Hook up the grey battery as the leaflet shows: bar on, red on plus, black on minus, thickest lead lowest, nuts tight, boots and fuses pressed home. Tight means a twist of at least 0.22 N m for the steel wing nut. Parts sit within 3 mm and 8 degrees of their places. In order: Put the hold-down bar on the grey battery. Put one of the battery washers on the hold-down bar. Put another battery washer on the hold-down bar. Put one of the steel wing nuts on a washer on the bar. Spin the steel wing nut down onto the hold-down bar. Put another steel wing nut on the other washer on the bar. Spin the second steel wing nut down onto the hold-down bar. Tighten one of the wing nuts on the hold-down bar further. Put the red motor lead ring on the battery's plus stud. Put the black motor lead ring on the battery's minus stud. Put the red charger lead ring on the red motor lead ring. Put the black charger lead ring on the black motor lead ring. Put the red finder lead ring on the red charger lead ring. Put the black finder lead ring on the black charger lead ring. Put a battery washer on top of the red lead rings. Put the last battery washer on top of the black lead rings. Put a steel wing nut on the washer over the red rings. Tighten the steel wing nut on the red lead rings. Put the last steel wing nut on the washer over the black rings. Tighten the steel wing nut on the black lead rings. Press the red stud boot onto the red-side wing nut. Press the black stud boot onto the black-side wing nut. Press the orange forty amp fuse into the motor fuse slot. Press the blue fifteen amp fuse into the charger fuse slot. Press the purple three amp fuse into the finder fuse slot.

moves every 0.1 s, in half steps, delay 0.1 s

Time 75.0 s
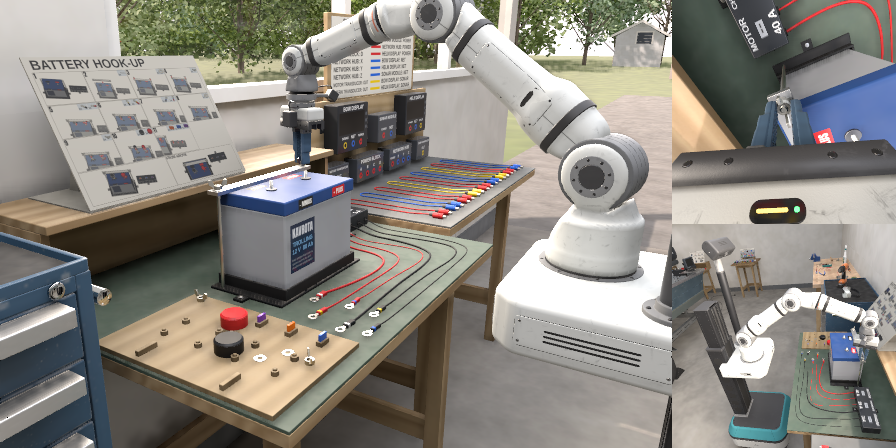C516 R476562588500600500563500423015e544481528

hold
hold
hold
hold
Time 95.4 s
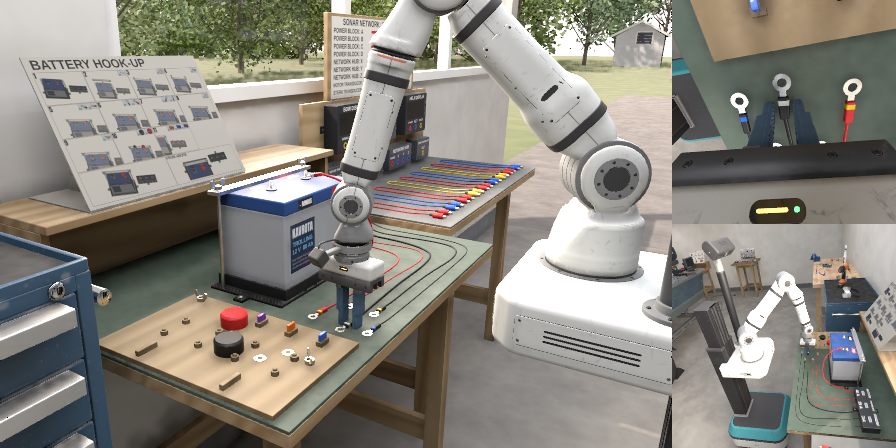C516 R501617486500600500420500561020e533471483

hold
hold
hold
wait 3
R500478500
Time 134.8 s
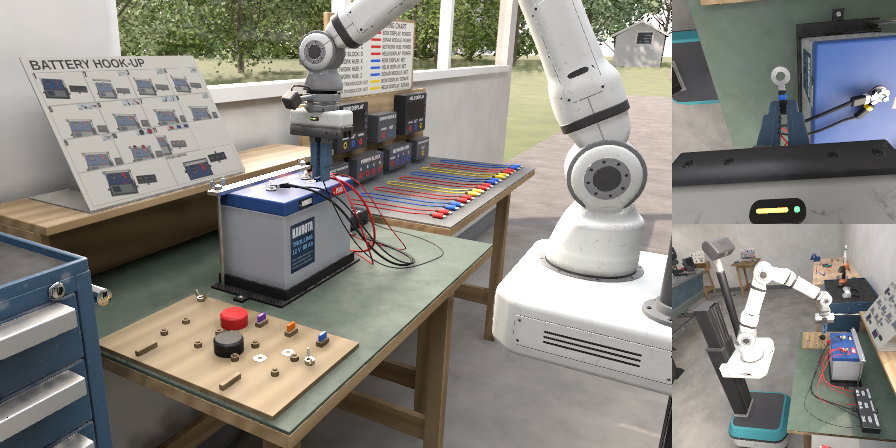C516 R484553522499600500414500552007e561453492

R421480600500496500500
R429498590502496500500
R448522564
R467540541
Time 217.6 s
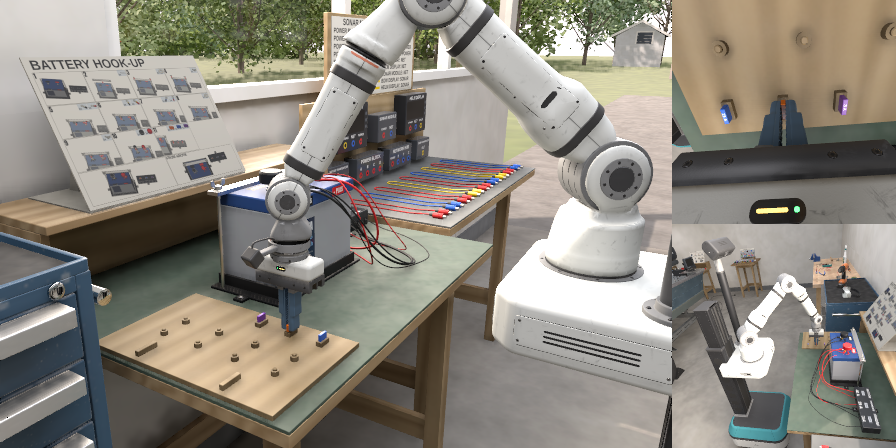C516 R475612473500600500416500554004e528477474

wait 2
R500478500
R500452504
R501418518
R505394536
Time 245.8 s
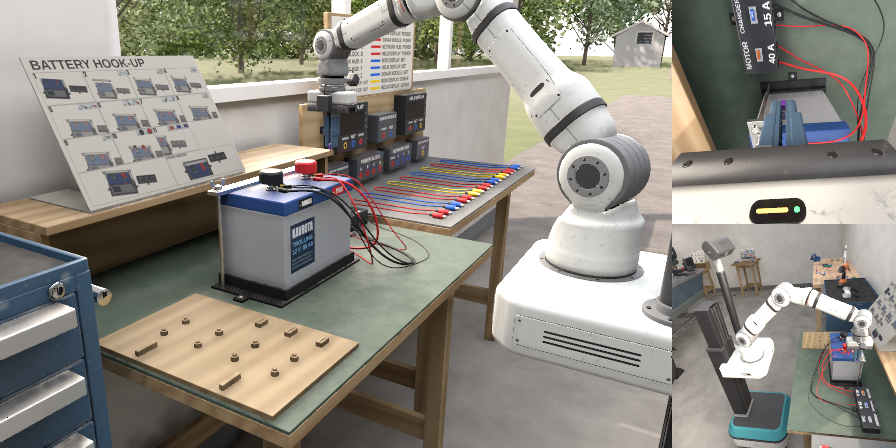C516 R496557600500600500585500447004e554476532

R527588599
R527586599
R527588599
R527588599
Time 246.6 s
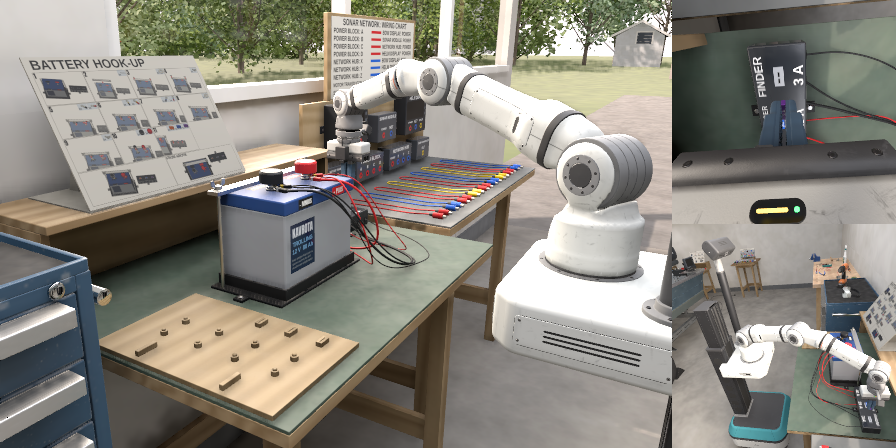C516 R507593638500600500585500447004e553517559

R502546514
R500530504
R498514500
hold
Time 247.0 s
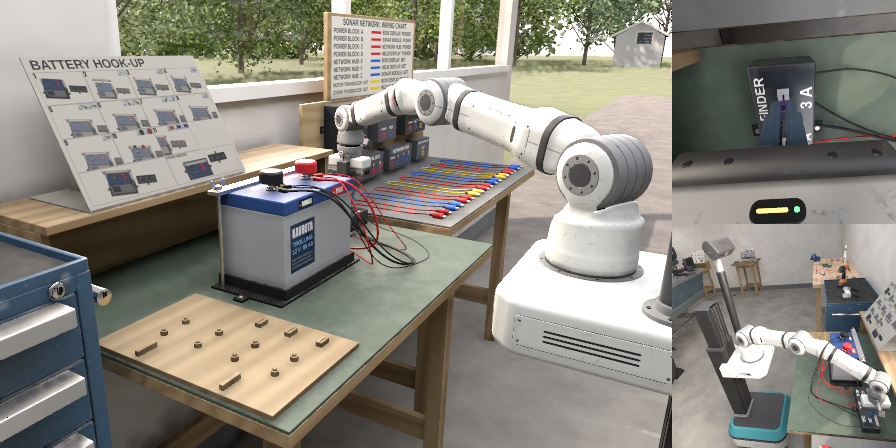C516 R507600640499600501585501447004e553523561

R500500498
hold
hold
R500500500
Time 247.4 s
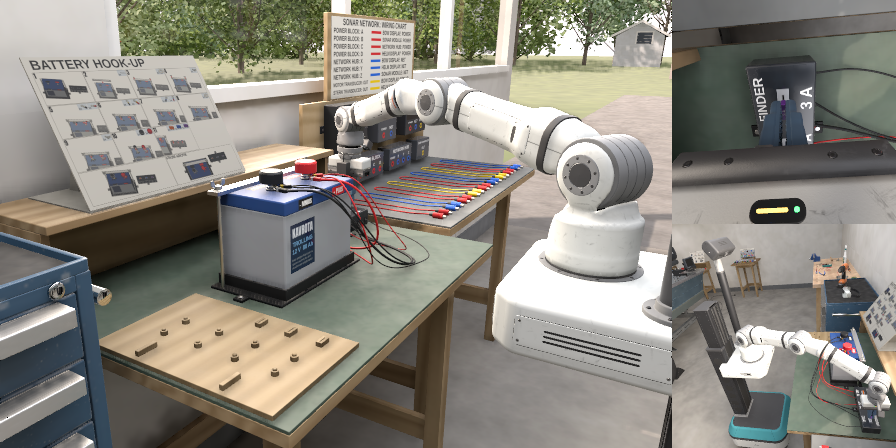C516 R507601640499600501585501447004e553523561

R500502500
R500504500
R500506500
R500508500
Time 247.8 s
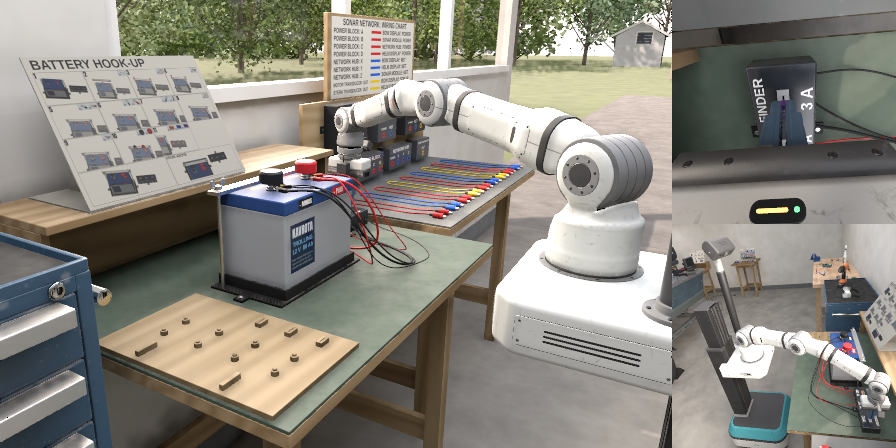C516 R507601640499600501585501447004e553524561

R500508500
R500508500
R500508500
R500512500
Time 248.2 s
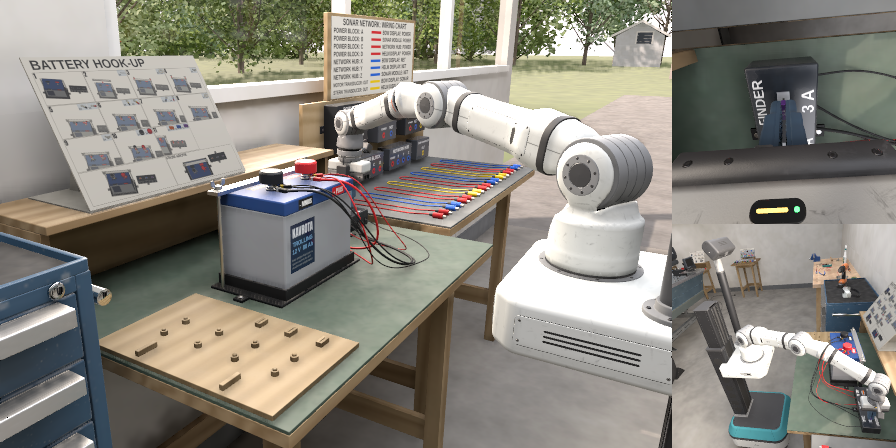C516 R507603640499600501585501447004e553525561

R500514500
R500516500
R500520500
R500522500
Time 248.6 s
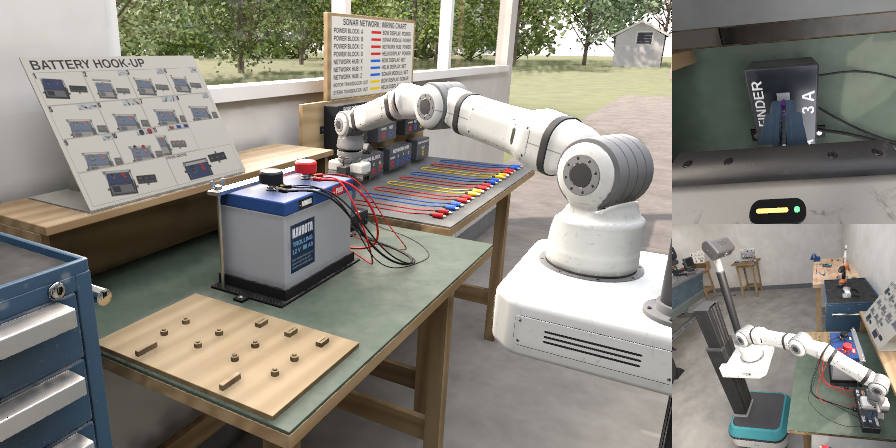C516 R507604640499600501585501447004e553526561

hold
hold
hold
R500504498
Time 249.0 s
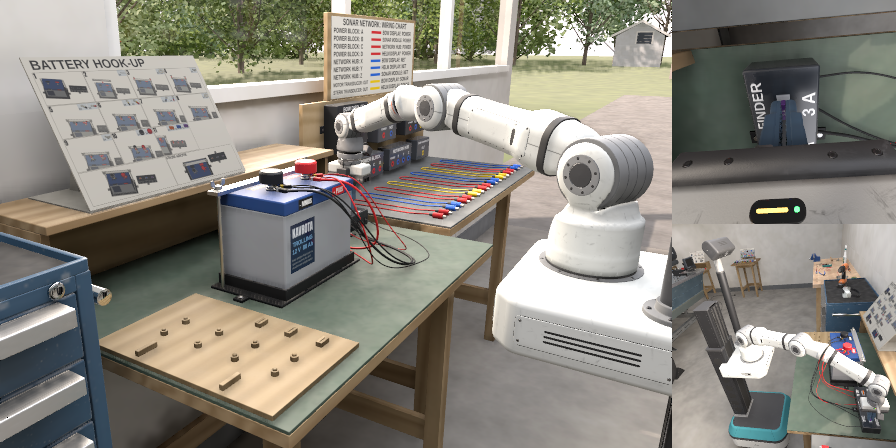C516 R507605640499600501585501447004e553526561

R500498500
R500496500
hold
hold
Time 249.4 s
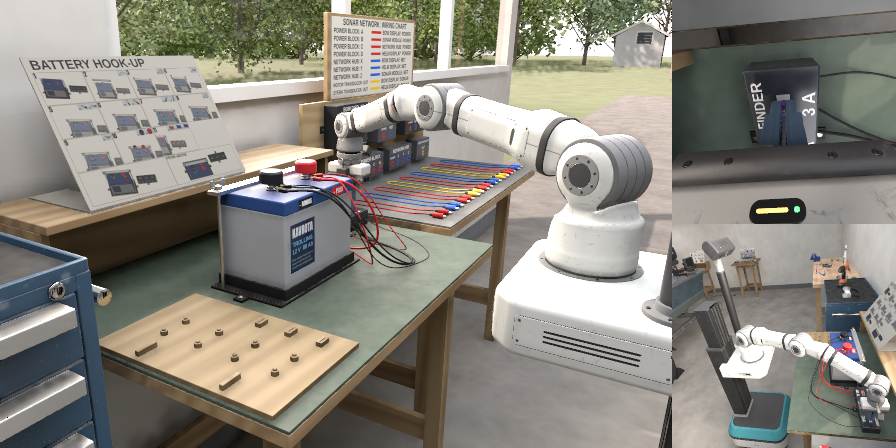C516 R507605640499600500585501447004e553526561

R500498500
R500498500500500500512
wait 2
R502500498
hold
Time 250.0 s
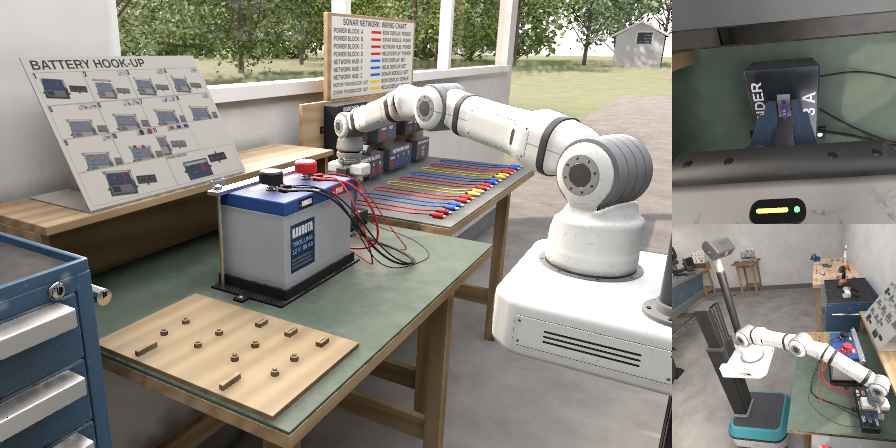C516 R507604640500600500585501447016e553526561

hold
hold
R500480500
R502454496
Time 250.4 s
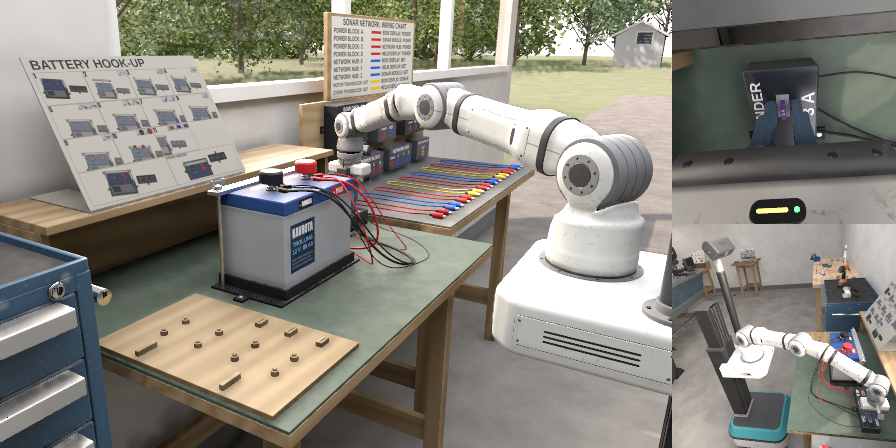C516 R507603640500600500585501447016e553525561

R515422482
R531402463500500500524
R550404443
R560424432
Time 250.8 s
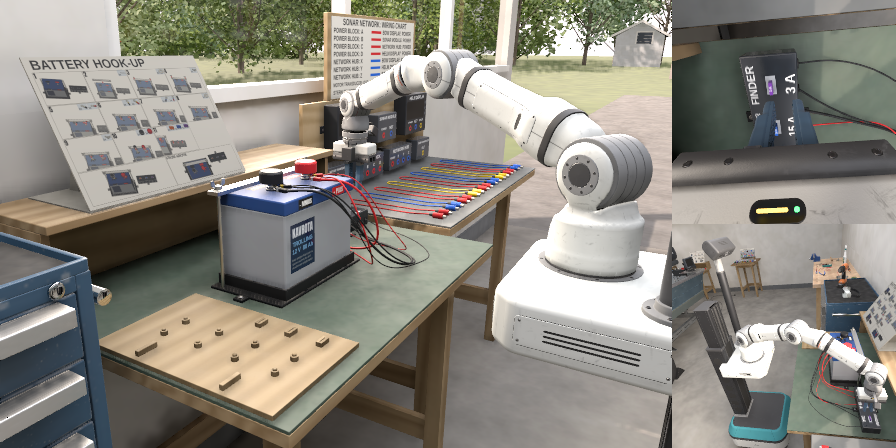C516 R513585632499600501585501447028e558501554

R556444436
R546458447
R531474463
R519484479
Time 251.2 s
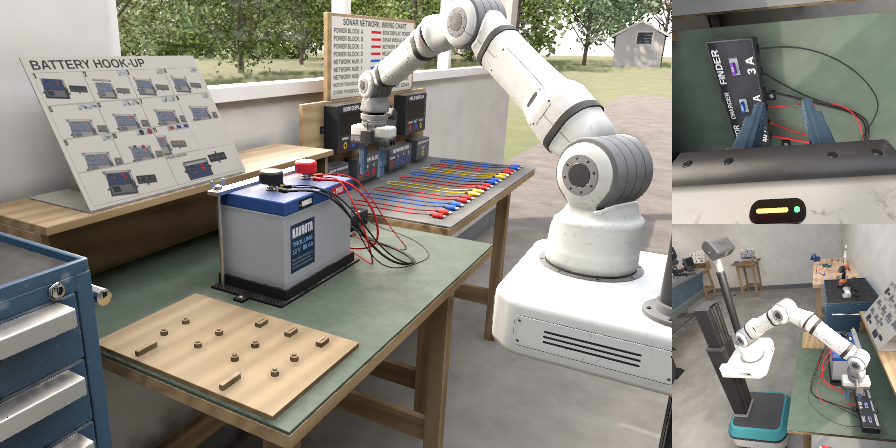C516 R522576622499600501585501447040e564484546

R508494490
hold
R500500500
hold
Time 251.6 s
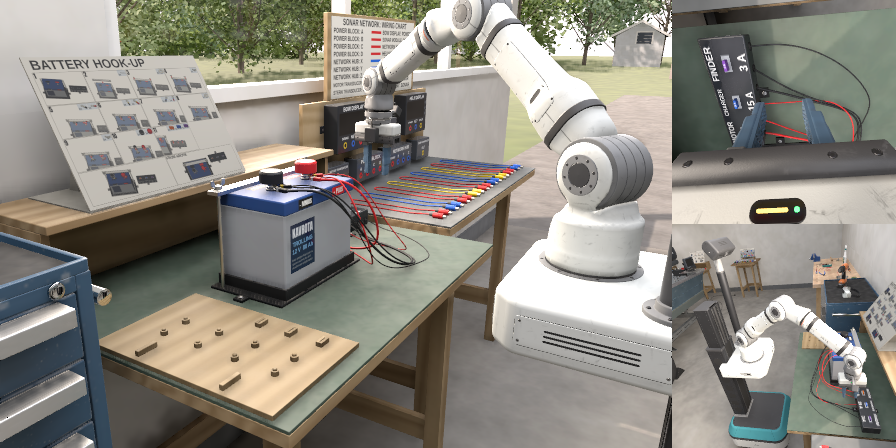C516 R524575620499600501585501447040e565480544

hold
hold
hold
hold
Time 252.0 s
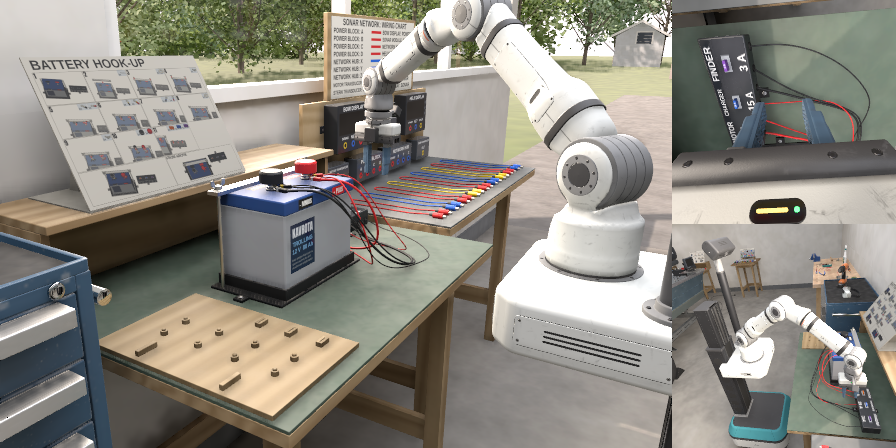C516 R524575620500600501585501447040e565480544

hold
hold
hold
hold
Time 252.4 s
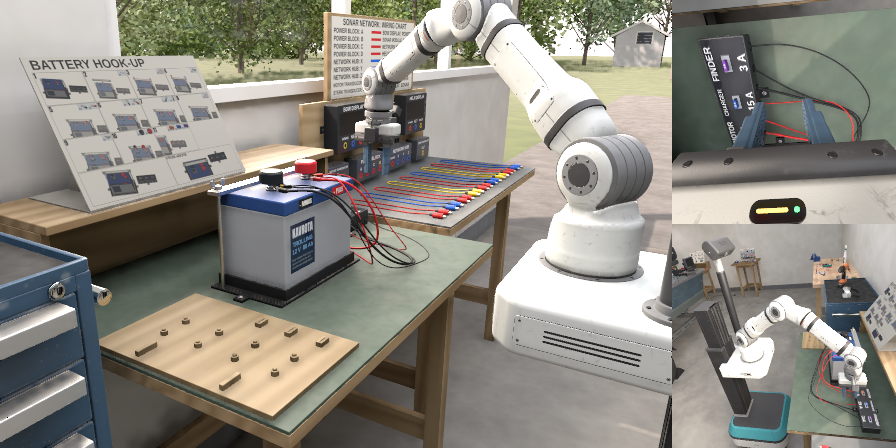C516 R524575620500600501585501447040e565480544

done
